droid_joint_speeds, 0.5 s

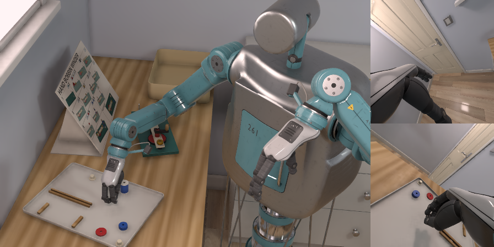R joints 5 40 -6 107 48 -62 -13, 441 -315 53, 1 0 -100, 89 46 1, 3, tips 15 36 124, 24 53 125, 6 55 125. L joints 107 56 -51 116 84 -111 54, 426 267 504, 0 0 -100, -100 0 0, 96, tips 15 12 123, 21 -106 124, 4 -106 125. Torso joints 343. Base. Camera 1133 767 1188, -56 -62 -55, -76 65 5

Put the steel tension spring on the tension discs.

[-0.92, 0.27, 0.92, 0.43, 0.54, 0.01, -0.23, 1.00, 0.000, 0.000, 0.000, 0.000, 0.000, 0.000, 0.000, 0.000, 0.000, 0.00, 0.00, 0.00, 0.00, 0.00, 0.00, 0.00, 0.00, 0.000, 0.000, 0.000, 0.000, 0.000, 0.000, 0.000, 0.000, 0.000, 0.000, 0.000, 0.000, 0.000]
